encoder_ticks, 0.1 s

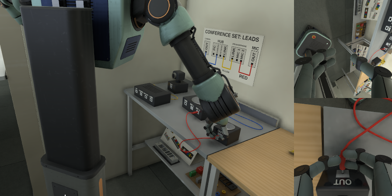R joints -12 38 94 38 -81 -56, 354 -440 33, -1 0 -100, 52 85 0, 4, tips 0 -12 129, 12 8 130, -12 9 131. L joints -55 112 107 163 -26 89, 374 346 178, 13 -57 -81, 59 -62 52, 30, tips 0 24 146, 12 -23 147, -12 -23 147. Torso joints 896. Base. Camera -600 -439 608, 87 32 -39, 36 -93 3
1910,2481,3112,2478,1127,1405,4,0,-12,129,12,8,130,-12,9,131,1419,3318,3261,3908,1753,3058,30,0,24,146,12,-23,147,-12,-23,147,896,0,0,2048

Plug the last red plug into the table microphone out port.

1919,2481,3102,2480,1126,1399,0,0,1,120,12,-2,124,-12,-2,124,1419,3319,3261,3909,1754,3057,30,0,24,146,12,-23,147,-12,-23,147,896,0,0,2048
